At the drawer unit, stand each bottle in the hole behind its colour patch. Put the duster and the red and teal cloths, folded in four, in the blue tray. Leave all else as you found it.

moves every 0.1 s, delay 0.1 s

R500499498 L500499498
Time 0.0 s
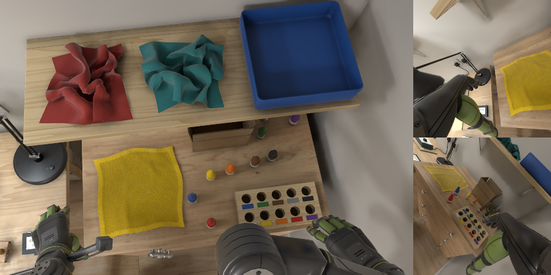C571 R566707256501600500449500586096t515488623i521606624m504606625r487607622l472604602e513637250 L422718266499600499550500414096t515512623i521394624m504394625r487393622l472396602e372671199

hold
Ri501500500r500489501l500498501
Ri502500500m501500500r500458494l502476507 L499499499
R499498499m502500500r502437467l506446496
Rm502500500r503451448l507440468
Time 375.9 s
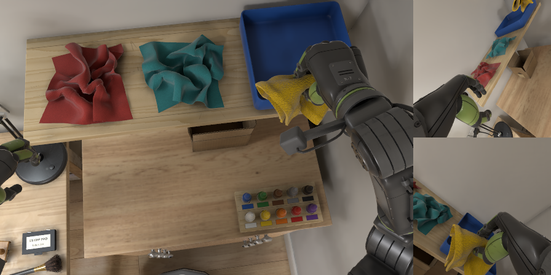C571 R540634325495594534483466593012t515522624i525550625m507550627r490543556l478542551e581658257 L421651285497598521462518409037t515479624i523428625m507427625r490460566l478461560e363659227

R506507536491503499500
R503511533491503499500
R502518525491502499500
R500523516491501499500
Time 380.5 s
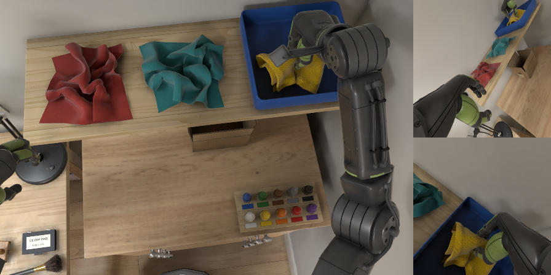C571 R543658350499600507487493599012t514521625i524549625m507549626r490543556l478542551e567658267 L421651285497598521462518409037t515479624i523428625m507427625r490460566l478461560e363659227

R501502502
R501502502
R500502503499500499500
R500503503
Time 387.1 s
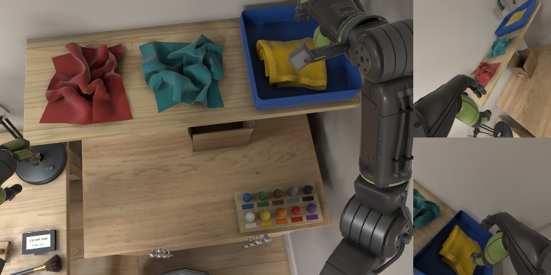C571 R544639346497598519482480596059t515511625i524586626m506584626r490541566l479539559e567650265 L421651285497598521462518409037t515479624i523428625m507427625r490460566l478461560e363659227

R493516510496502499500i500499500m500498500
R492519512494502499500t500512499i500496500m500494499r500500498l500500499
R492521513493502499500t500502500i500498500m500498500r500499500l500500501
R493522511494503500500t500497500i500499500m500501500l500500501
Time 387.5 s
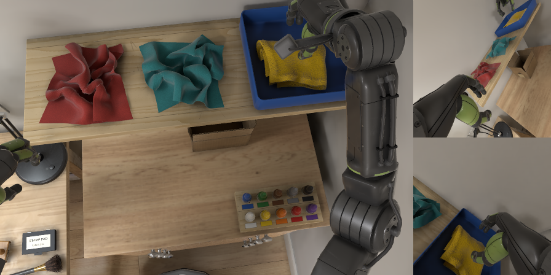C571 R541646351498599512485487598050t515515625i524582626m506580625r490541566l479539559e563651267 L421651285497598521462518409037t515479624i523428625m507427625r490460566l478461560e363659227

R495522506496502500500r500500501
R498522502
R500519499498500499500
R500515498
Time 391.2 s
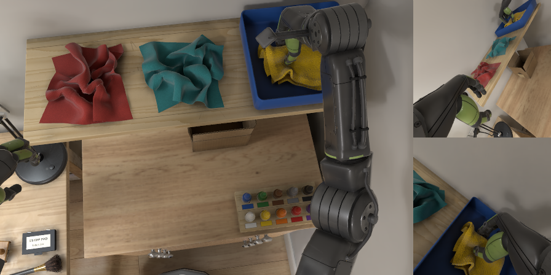C571 R539662354501600495486505599015t515524625i524554626m507555627r490540561l479540555e557653271 L421651285497598521462518409037t515479624i523428625m507427625r490460566l478461560e363659227

R499495499503500500500r500500497l500500498
R499493500506501501500l500500498
R500491501509501501500r500501498l500501498
R501488502511500501500
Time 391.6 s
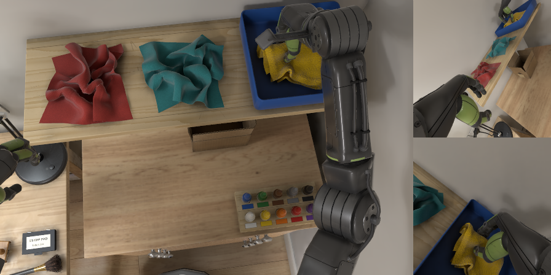C571 R539660355500600501487499599015t515525625i524554626m507555627r490540558l479540553e558654270 L421651285497598521462518409037t515479624i523428625m507427625r490460566l478461560e363659227

R500486503512500502500m499490495r499501499l500501499
R499488506513500502500r499501499l500501499
R498490508513500502500e510506496
R499492507511500501500r500501499e508504497
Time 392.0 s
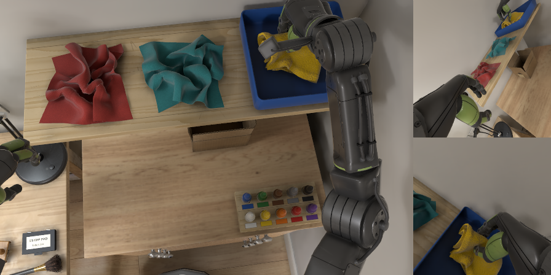C571 R539656359498598519487481597014t515525625i525554626m507555627r490541557l478541551e563658269 L421651285497598521462518409037t515479624i523428625m507427625r490460566l478461560e363659227

R499494505508500501500r500502499e504506498
R499496503506500501500
R499496501504500501500
hold
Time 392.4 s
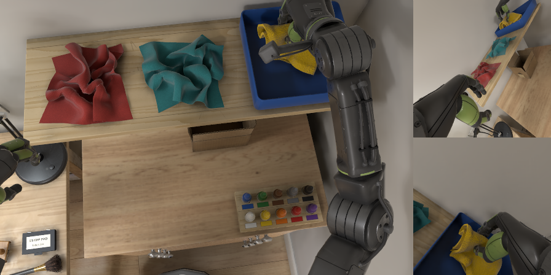C571 R539654362496596529488470595014t515525625i525554626m507555627r490543556l478542551e566660268 L421651285497598521462518409037t515479624i523428625m507427625r490460566l478461560e363659227

R500498499501500500500
hold
hold
R499499498501500500500
R499500498503500500500
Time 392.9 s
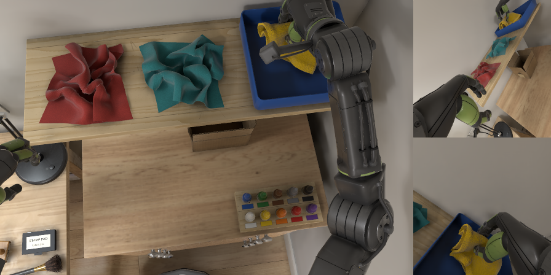C571 R539654362496595530488469594014t515525625i525554626m507555627r490543556l478542551e566660268 L421651285497598521462518409037t515479624i523428625m507427625r490460566l478461560e363659227

R500501497504500500500
R500502497505500500500
R499503497507499501500
R499503497508499501500
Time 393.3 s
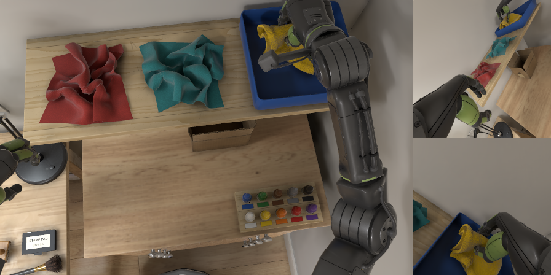C571 R539655362496593536488463592014t514525625i525554626m507555627r490543556l478542551e569663266 L421651285497598521462518409037t515479624i523428625m507427625r490460566l478461560e363659227

R500504497509500501500
R500505496509500501500
R500506490506499501500
R501506485503499501500t502518496
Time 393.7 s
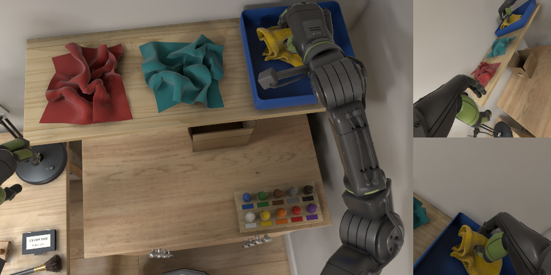C571 R539657361494588548488452587014t514526625i525554626m507555627r490543556l478542551e574669263 L421651285497598521462518409037t515479624i523428625m507427625r490460566l478461560e363659227

R502505485499500500500
R502504487495500499500
R501502490494500499500i497491497
R500501493495500499500
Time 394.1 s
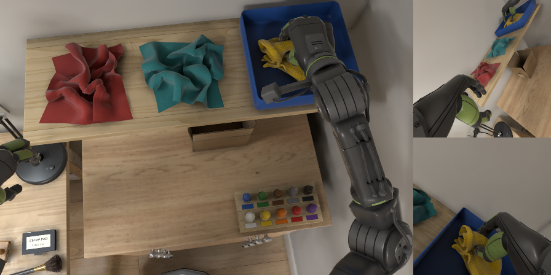C571 R540659356494589545488455588013t515526625i525554626m507555627r490543556l478542551e579671259 L421651285497598521462518409037t515479624i523428625m507427625r490460566l478461560e363659227

R500501495496500500500
R500500496497500500500
hold
Rt502518495
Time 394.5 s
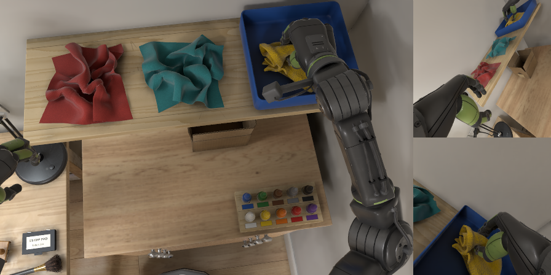C571 R541660354495591540488459591013t514526625i524554626m507555627r490543556l478542551e578670259 L421651285497598521462518409037t515479624i523428625m507427625r490460566l478461560e363659227

Ri498490496
hold
R499499498
R499496498i498491497
R500492498
R500487498
R499484497
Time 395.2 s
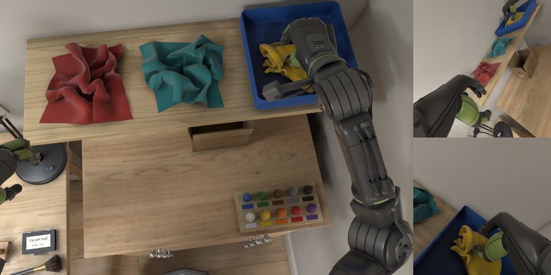C571 R541659354495591540488460591013t514526625i524554626m507555627r490543556l478542551e578670260 L421651285497598521462518409037t515479624i523428625m507427625r490460566l478461560e363659227

R499482495497500499500
R500482495494500499500
R500484495493500499500
R500487495492501499500
